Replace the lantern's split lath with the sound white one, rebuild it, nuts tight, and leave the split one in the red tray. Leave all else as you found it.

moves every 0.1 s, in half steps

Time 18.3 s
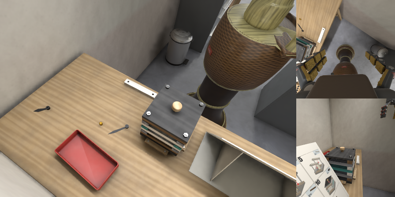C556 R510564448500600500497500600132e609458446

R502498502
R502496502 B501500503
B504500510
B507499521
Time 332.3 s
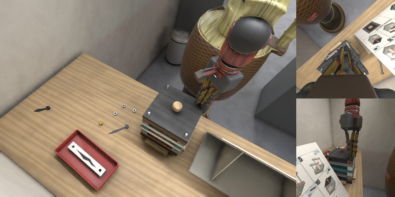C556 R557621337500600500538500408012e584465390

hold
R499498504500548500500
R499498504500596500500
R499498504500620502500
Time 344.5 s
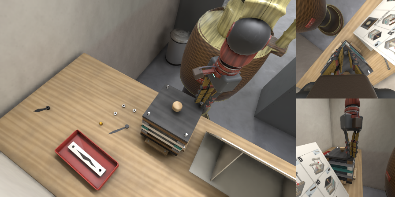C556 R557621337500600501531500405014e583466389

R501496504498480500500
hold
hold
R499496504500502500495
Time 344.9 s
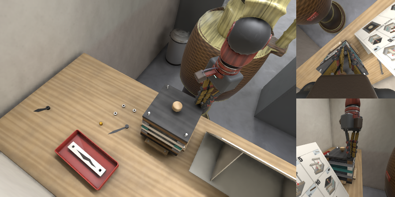C556 R557621337500600500539500408012e584466390

hold
hold
hold
hold
R501496504500500500504
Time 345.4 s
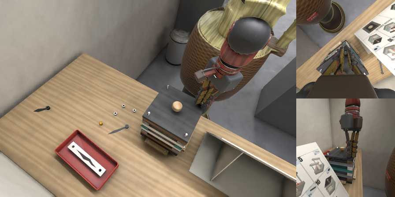C556 R557621337500600500538500408012e583466390

hold
hold
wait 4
R499496504502548500500
R499496504502596500500
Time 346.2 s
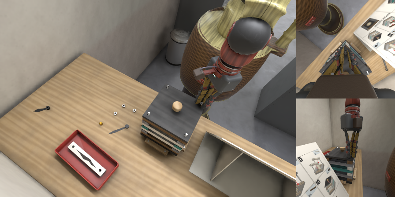C556 R557621337500600500518500402012e584466390

R499496504500622500500
R501496504500624500500
R501496504500622500500
R501496504500622500500
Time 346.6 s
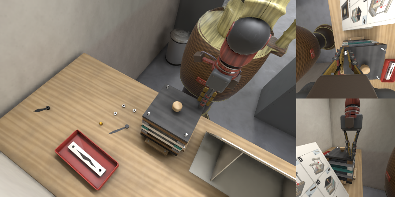C556 R556621337500600500436500423012e583466390

R501496504500622500500
R501496504500622500500
R501496504502622500500
R501496504502622500500
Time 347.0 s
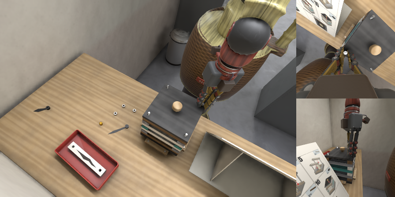C556 R556622337500600500400500499012e583466390

R501496504500622500500
R501496504500622500500
R501496504500622500500
R501496504500622500500
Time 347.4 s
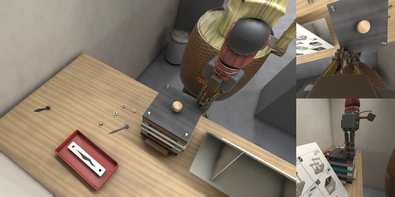C556 R556622337500600500435500576012e583466389

R501498504500622500500
R501498504500622500500
R500498502500622500500
R500498502500622500500
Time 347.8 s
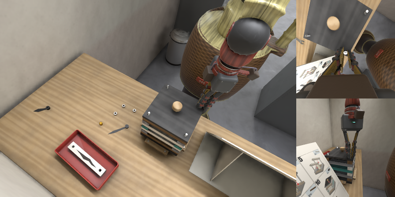C556 R556622337500600500517500599012e583466389

R500498502500622500500
R500498502500622502500
R500498502500622502500
R500498502498622502500
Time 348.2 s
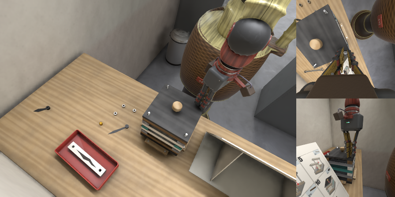C556 R557622337500600501586500551012e583466389

R500498502498622500500
R498496502500616500510
R499496504500574500507
R499496504500530500500
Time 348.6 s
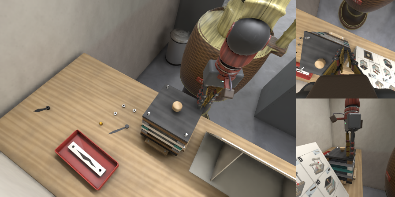C556 R557622337500600500599500488013e583466389

hold
hold
R500498502
hold
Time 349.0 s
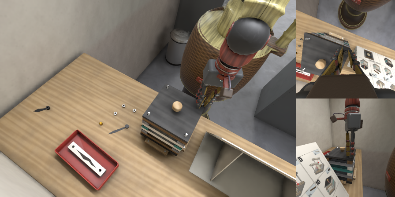C556 R556622337501600500599499487019e583466389

hold
hold
R501496504500450500500
R501496504498400500500
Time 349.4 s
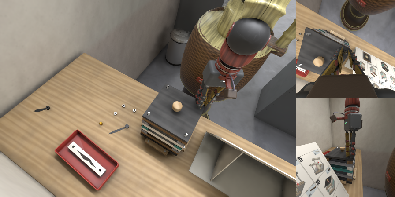C556 R557622337500600500600500510019e583466389

R500498502498376500500
R499498504500374500500
R498498502500374500500
R498496502500374498500
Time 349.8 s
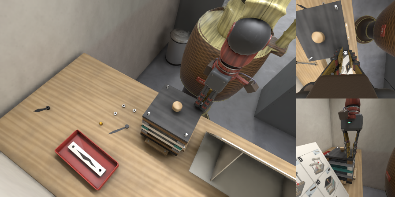C556 R557622337500600500555500584019e583466389

R498496502500374498500
R499496504500374500500
R501498504500376500500
R501498504500376500500
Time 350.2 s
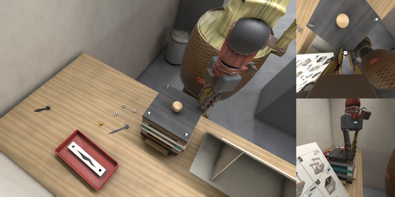C556 R557622337500600500469500595019e583466389

R500496502500374498500
R498496502500374498500
R498498502500374500500
R501498504500374500500
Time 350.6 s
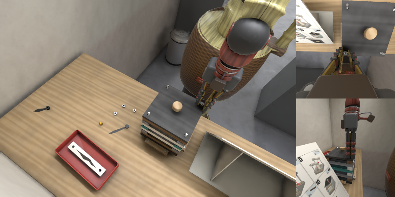C556 R556622337500600500406500535019e583466389

R501496504500374500500
R500496502500376498500
R498498502500376498500
R498498502500374500500
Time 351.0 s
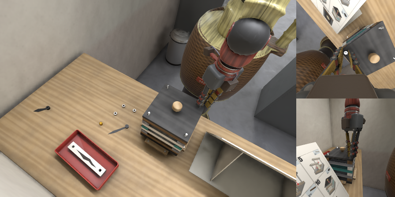C556 R556622337500600500414501449019e583466389

R499496504498374500500
R501496504498374500500
R501496504500374500500
R500498502500378500481
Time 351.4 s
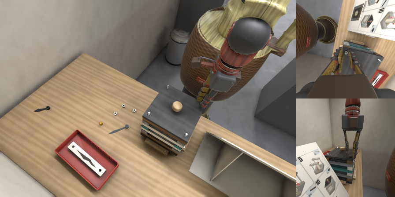C556 R557622337500600500487500401019e583466389

R500498500500392498500
R498498502500412498500
R499496504500446500500
hold
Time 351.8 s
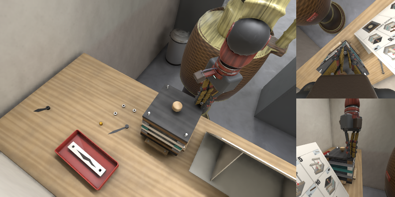C556 R556622337500600500539500408013e583466389

hold
hold
hold
hold
R501496504500544500500
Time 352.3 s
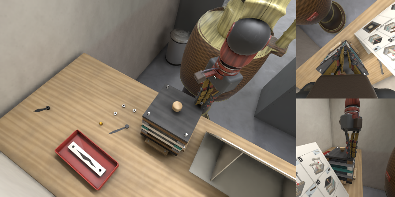C556 R556622337500600500539500408012e583466389

R501496504500586500500
R501496504500608500500
R501496504500610500500
R501496504500610500500
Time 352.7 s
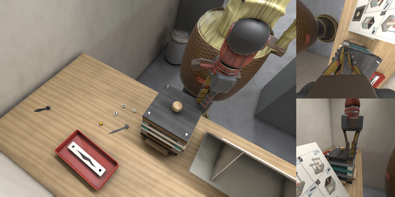C556 R556622337500600500473500404012e583466389

R501496504500610500500
R501496504500610500500
R503496504500610500500
R503496504500610500500
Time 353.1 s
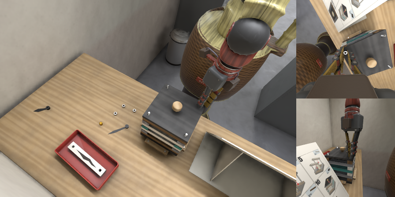C556 R556622337500600500414500449012e583466389

R503496504500610500500
R503496504500610500500
R503496504500608500500
R503496504500608500500
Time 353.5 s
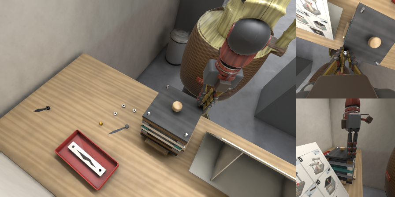C556 R556622337500600500403499523012e583466389

R500496502500610498500
R500496502500610500500
R500496502500606500500
R500496502498590500500
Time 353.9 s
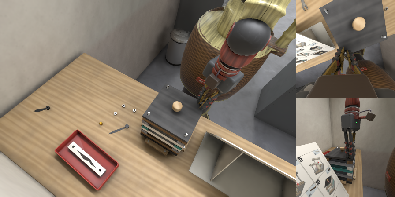C556 R556622337500600501446499584012e583466389

R500496502498574500500
R500496502498564500500
R500496502500560500500
R500496502500560500500
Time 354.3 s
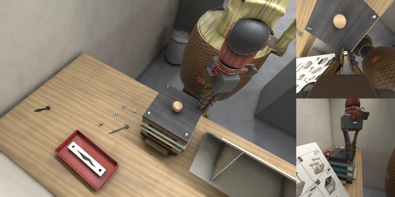C556 R556622337500600500492500600012e583466389

R500496502500560500500
R500496502498560500500
R500496502498556500500
R500496502500544500500
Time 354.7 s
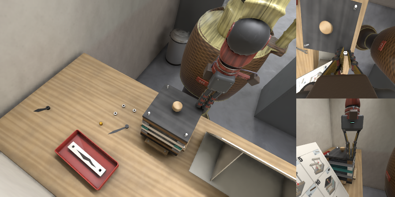C556 R557622337500600500534500594012e583466389

R500496502500530500500
R500496502500522500500
R500496502498520500500
R498496502498520500500
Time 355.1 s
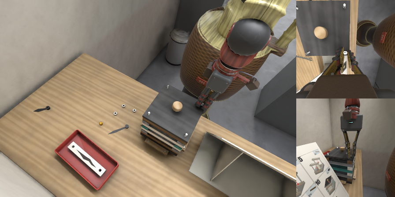C556 R557622337500600500551500586012e583466389

R498496502498520500500
R498496502500520500500
R500496502500520500500
R500496502500520500500
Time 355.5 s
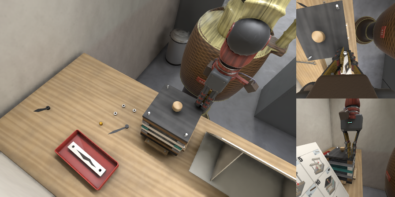C556 R557622337500600501563499578012e583466389

R498496502498520500500
R498496502498520500500
R500498502500520500500
R500498502500520500500
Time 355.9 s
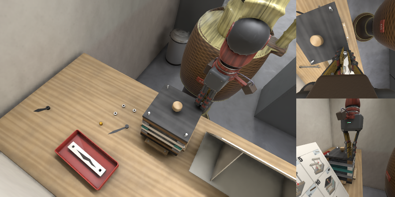C556 R557622337500600500573500568012e583466389

R500498502500520500500
R498498502498520500500
R498496502498520500500
R500496502500520500500
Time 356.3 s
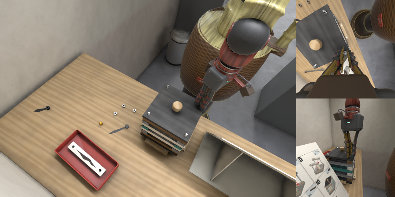C556 R557622337500600500582500557012e583466389

R500498502500524500500
R500498502500536500500
R500498502498552500500
R501496504500560500500
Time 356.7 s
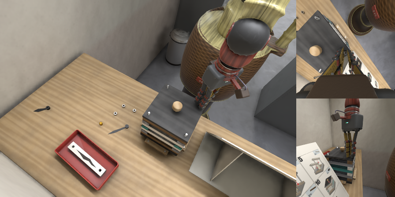C556 R556622337500600500594500535012e583466389

R501498504500560500500
R501496504500560500500
R501496504500490500500
hold
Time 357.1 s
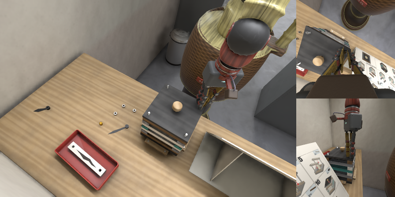C556 R557622337500600500600500509012e583466389

hold
hold
hold
R499496504500514500500
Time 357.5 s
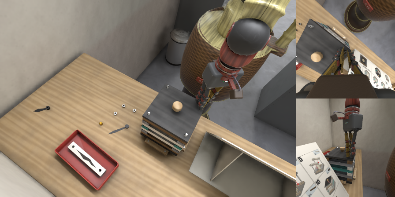C556 R557622337500600500598500518011e583466389

R499496504500530500500
R499496504500536500500
R499496504500532500500
R499496504500528500500
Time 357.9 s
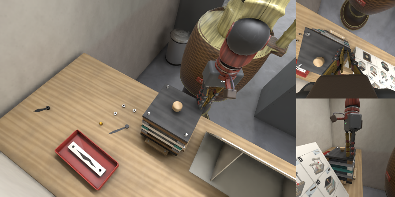C556 R557622337501600500600499495011e583466389

R499496504500522500500
R499496504500514502500
hold
hold
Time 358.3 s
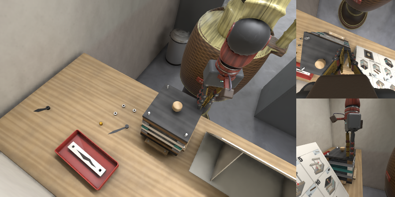C556 R557622337500600500599500487012e583466389

hold
R499496504500502500510
R499496504500502500508
hold
R499496504500500500500
hold
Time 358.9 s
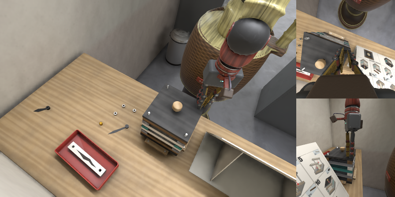C556 R556622337500600499599500487015e583466389

hold
R501498504
hold
hold
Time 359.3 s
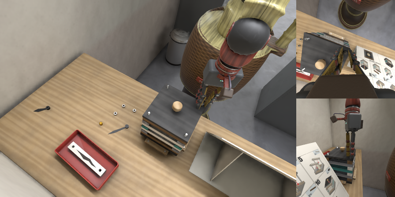C556 R557622337500600500599500487020e583466389

hold
hold
R499496504500450500500
R499496504500400500500
R500496502500376500500
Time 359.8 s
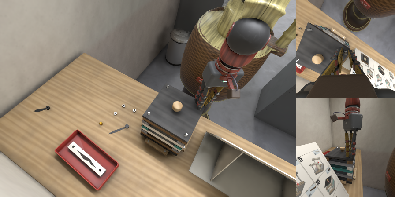C556 R556622337500600500598500521020e583466389

R500498502500380500480
R498498502500408498500
R499498504500442498500
R499496504500472500500
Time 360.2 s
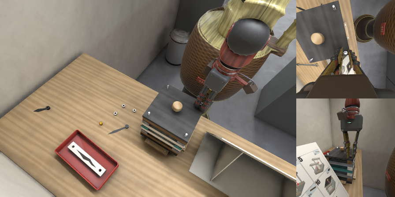C556 R556622337500600500564500576019e583466389

R501496504
hold
hold
hold
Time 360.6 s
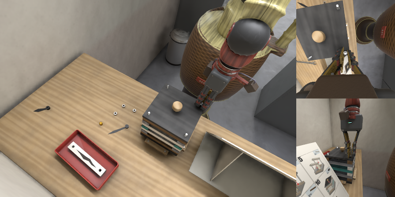C556 R556622337500600500561500579012e583466389

hold
R500496502500512500500
R500496502498526500500
R500496502498532500500
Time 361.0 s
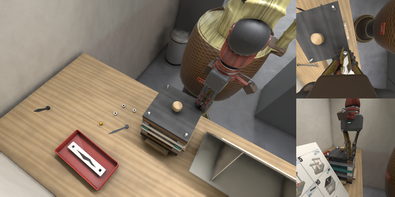C556 R557622337500600500570500572012e583466389

R498496502498530500500
R498496502500526500500
R498496502500520500500
R498496502500512500500
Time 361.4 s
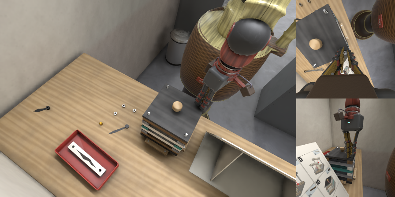C556 R557622337500600500580500559012e583466389

hold
hold
R498496502498514500500
R498496502498530500500
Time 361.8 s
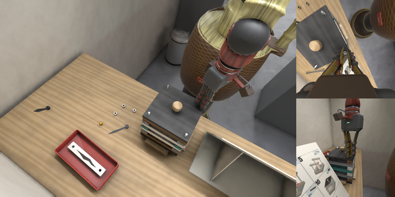C556 R557622337500600500585500553012e583466389

R498496502500536500500
R498496502500532500500
R498496502500526500500
R498496502498522502500
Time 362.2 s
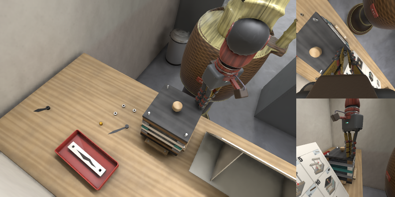C556 R557622337501600500594499534012e583466389

hold
hold
R500496502500502500500
hold
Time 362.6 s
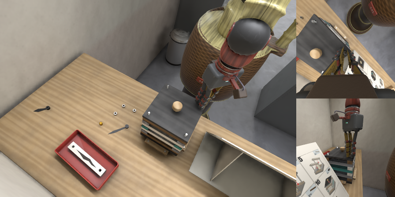C556 R557622337500600500595500531012e583466389

hold
R498496502500514500500
R498496502500528500500
R498496502498534500500
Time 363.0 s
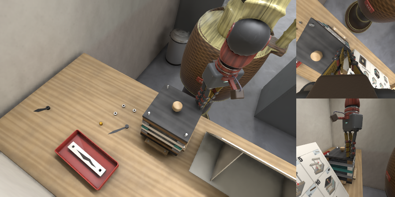C556 R557622337500600500598500519012e583466389

R501496504498532500500
R501496504500528500500
R501496504500522500500
R501496504500512500500
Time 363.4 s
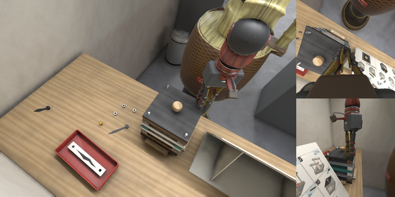C556 R557622337500600500600500501011e583466389

hold
R499496504500502500500
hold
R499496504500502500516
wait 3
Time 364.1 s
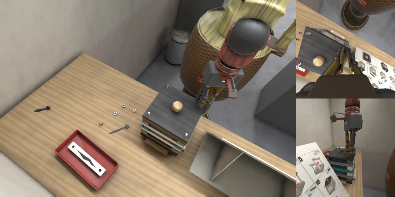C556 R557622337500600500600500500011e583466389

hold
R501498504
hold
hold
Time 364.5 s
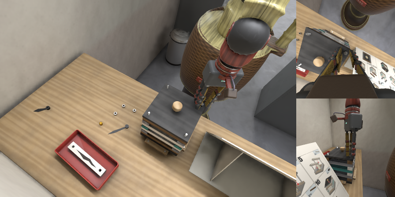C556 R557622337500600500600500500027e583466389

hold
hold
R498478502
R498460502
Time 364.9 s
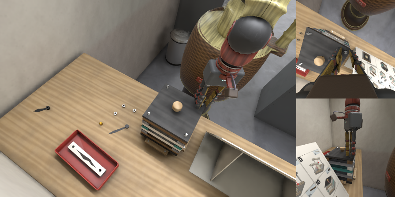C556 R556619337500600500600500500027e584465390

R494448503
R487448506500496500500
R459456509500484500500
R427470510502468500500
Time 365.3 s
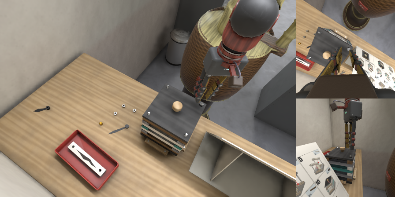C556 R551610338500600499600500507027e586462397

R399484513502442500500
R381492514500418500500
R375500519500406500500
R378504521500402500500
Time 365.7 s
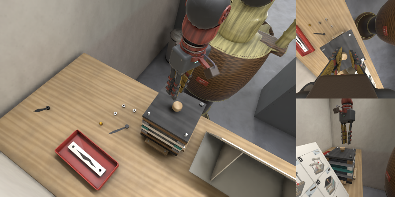C556 R527609340501600499580499560027e576464394

R378512521500398502500
R375520519500396502500
R375532517500394502500
R375544517498392502500
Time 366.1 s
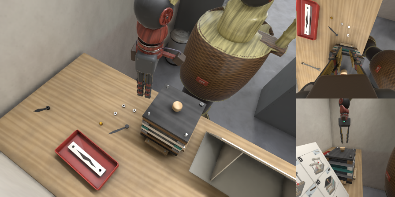C556 R501614343502600500519500598027e560470390

R383562518498392502500
R393578516498392502500
R413596515499392504500
R431610512499392504500
